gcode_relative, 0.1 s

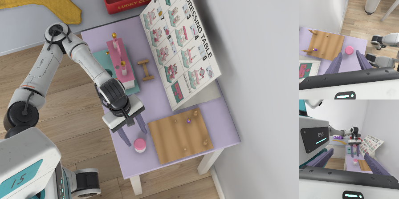R 308 -92 1054, -4 99 -17, 100 4 -1, 128. L 382 182 878, 19 -34 -92, -87 -49 0, 58. Base. Camera 379 -181 2350, 5 31 -95, 99 -16 0

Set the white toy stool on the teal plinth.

T2 G91 G1 X0.0 Y-0.7 Z-0.2 A0.0 B-0.1 C-0.2 S58.0
